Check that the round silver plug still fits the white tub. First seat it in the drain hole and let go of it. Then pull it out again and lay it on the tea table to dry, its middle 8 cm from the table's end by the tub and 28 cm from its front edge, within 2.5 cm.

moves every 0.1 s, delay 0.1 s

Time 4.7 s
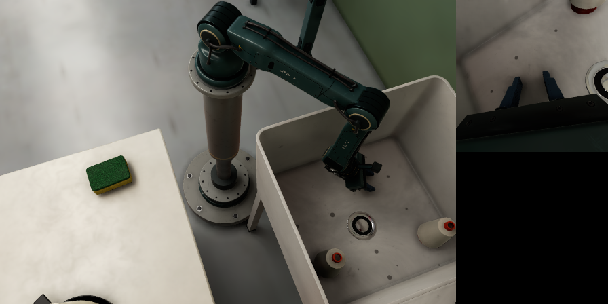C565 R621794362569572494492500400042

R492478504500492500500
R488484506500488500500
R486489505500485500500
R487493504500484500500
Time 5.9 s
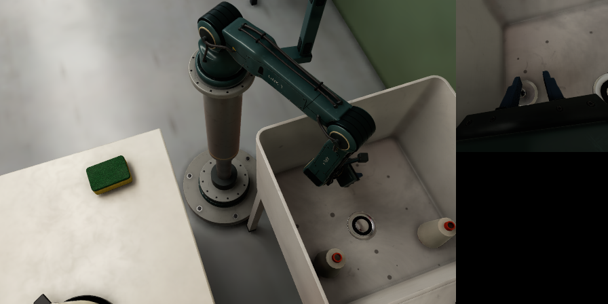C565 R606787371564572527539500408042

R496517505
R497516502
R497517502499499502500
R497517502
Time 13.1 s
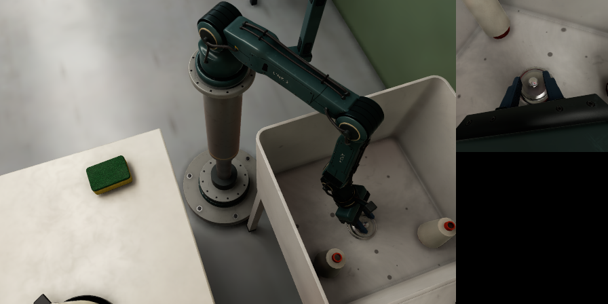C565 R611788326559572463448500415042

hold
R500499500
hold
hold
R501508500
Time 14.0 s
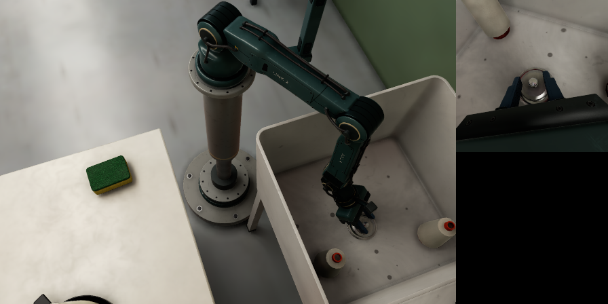C565 R611790326559572464448500415042

R500511500
hold
R500502500
hold
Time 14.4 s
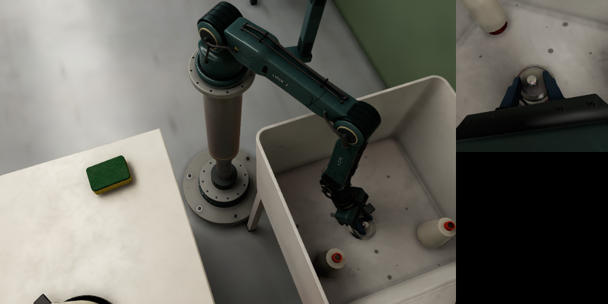C565 R611793326559572464448500415042

R500500500500500500460
R500500500500500500460
R500500500500500500460
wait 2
R500500500500500500479
hold
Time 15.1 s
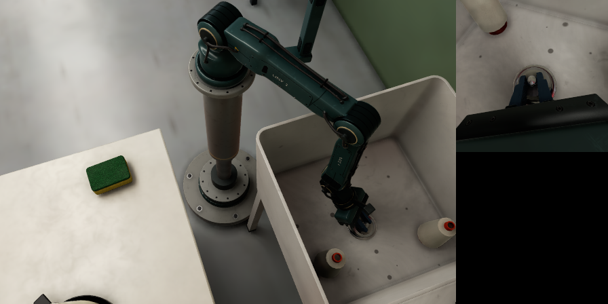C565 R611793326559572464448500415019

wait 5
R500497500
R500493500
R500485500
R498477499
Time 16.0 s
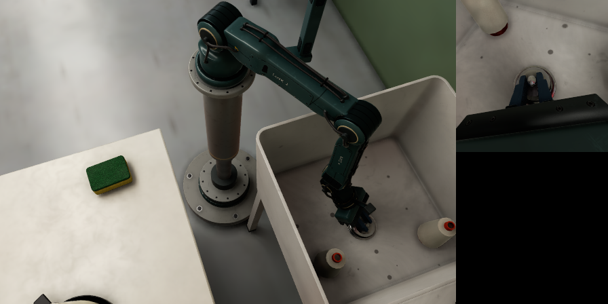C565 R611792326559572464448500415019

R495465497500501500500
R490456494500502500500
R485449491500503500500
R481447489500503500500
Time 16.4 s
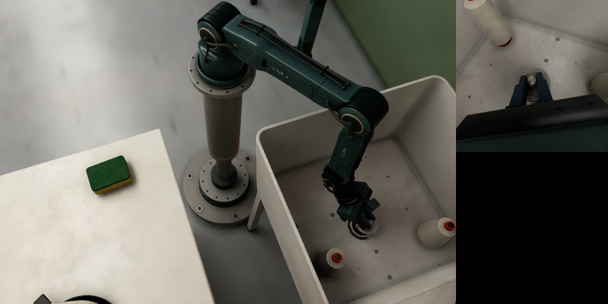C565 R608777324558572462446500416019

R478445487500504500500
R476446485500504500500
R475447485500505500500
R474447485500505500500
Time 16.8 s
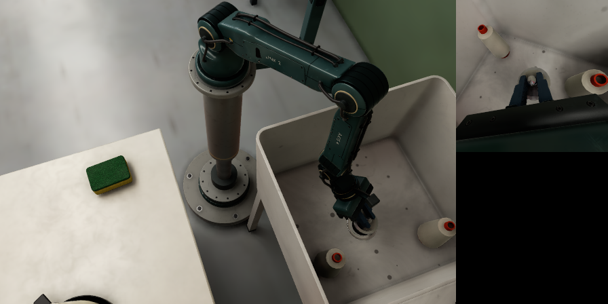C565 R599756319556572460442500419019

R473448485500505500500
R473448484500505500500
R471449483500505500500
R470450483500505500500
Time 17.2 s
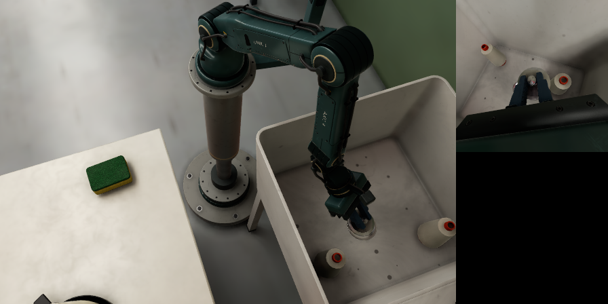C565 R589736314553572456436500423019

R467453483500505500500
R465454482500505500500
R461457480500506500500
R459460480500506500500
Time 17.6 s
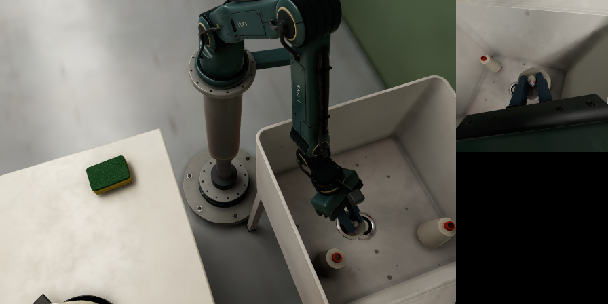C565 R575717307550572452431500427019

R455466479500507500500
R451470479500507500500
R448476480500507500500
R445480481499507500500
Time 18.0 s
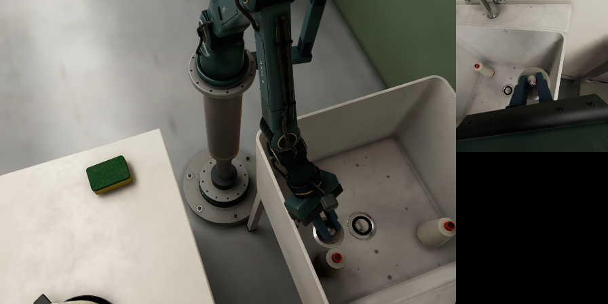C565 R557704299546572448425500434019

R443487483500507500500
R441492485500507500500
R440496487500507500500
R440500489500508500500
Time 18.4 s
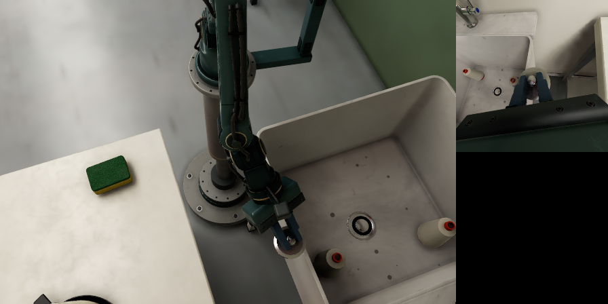C565 R534699293541572444419500441019

R440504492500508500500
R439506495500508500500
R439508499500508500500
R439509502500508501500
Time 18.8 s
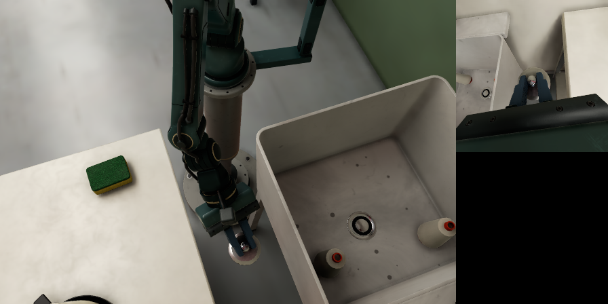C565 R514700291536572440414500449019

R439510505500508501500
R440511508500509500500
R441513512500508500500
R444514515500507500500
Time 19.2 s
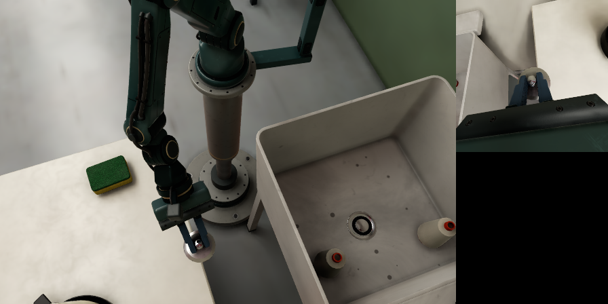C565 R487704293528572436408500460019

R450515517500505500500
R457515517500504500500
R468513514
R477511511
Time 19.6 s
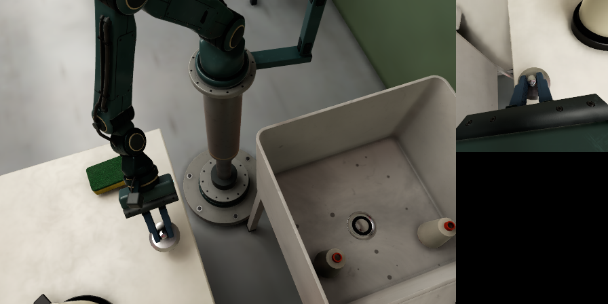C565 R468710300524572435406500466019

R488506506
hold
R499500500
hold
hold
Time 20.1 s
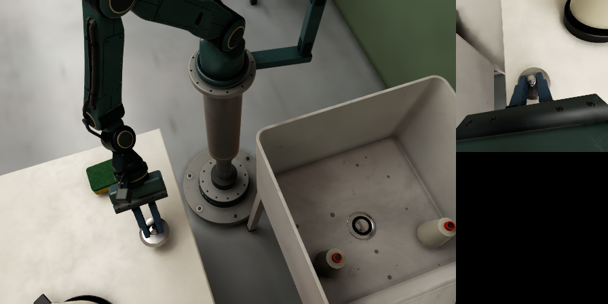C565 R464712302524572435406500466019

R501508498
R502515496
R502519496
R501517497
R501514499
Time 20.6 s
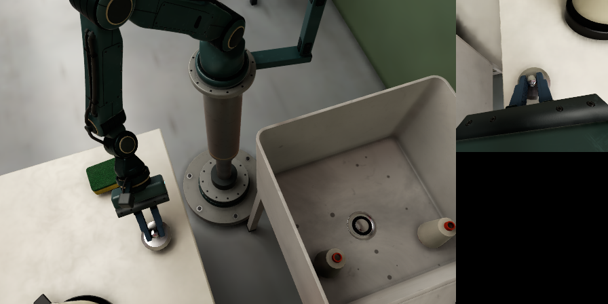C565 R464717301524572435406500466019

R501510500
hold
R500502500
hold
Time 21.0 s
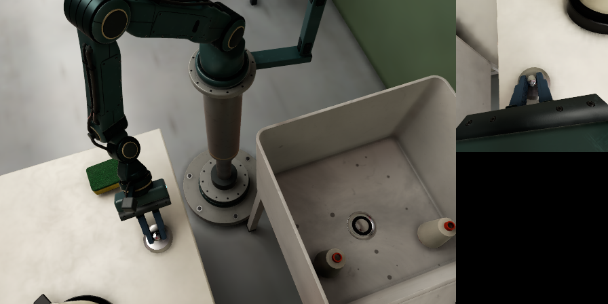C565 R465721301524572434406500466019

hold
R500500500
R500500500501501500540
R500500500500501500540
R500500500500500500540
R500500500500500500540
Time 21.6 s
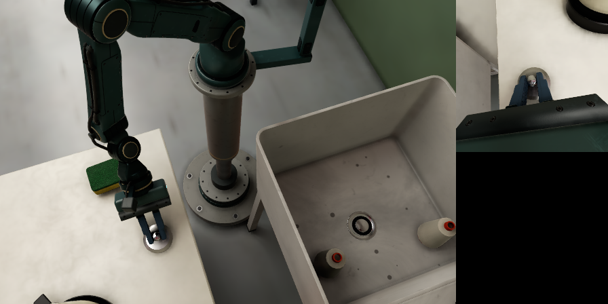C565 R465721301523572434406500467019

R500500500500500500540
R500500500500500500540
R500500500500500500540
R500500500500500500531
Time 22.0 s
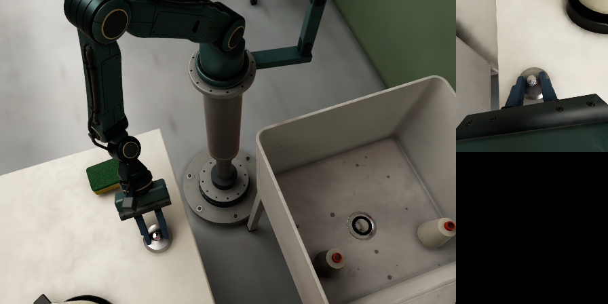C565 R465721301523572434406500467040

hold
hold
R500499500
R500491501
R499482503
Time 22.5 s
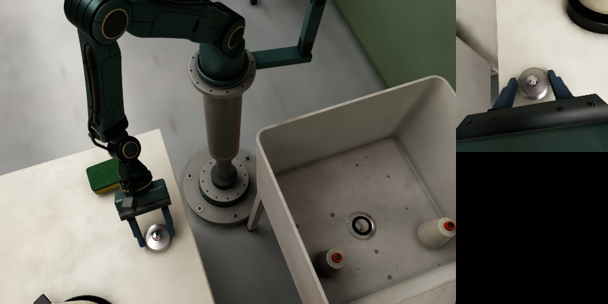C565 R465721301523572434406500467060

R497471507
R496464510
R495461513
R495464515
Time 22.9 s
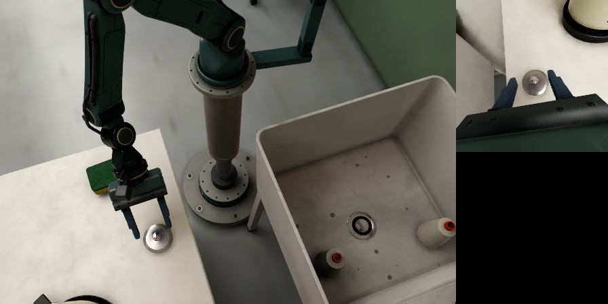C565 R463709304523572434406500467060

R495470514
R496476511
R498486506
hold
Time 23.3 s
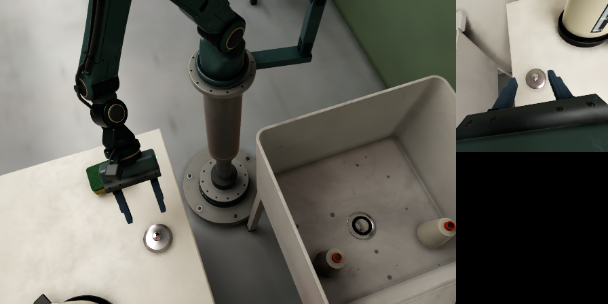C565 R462698309523572434406500467060

hold
hold
hold
hold
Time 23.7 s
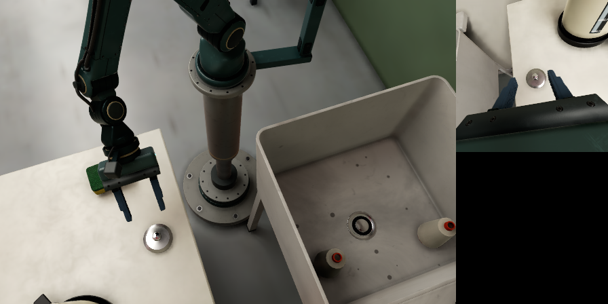C565 R462697309523572434406500467060

hold
hold
hold
hold
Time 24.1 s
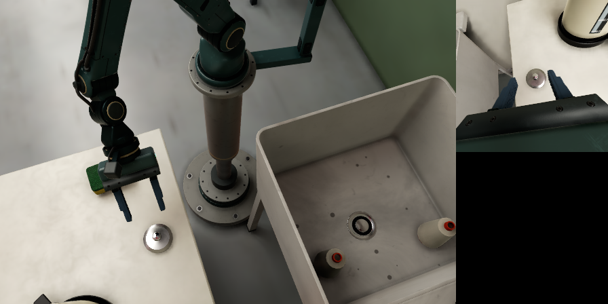C565 R462697309523572434406500467060

done
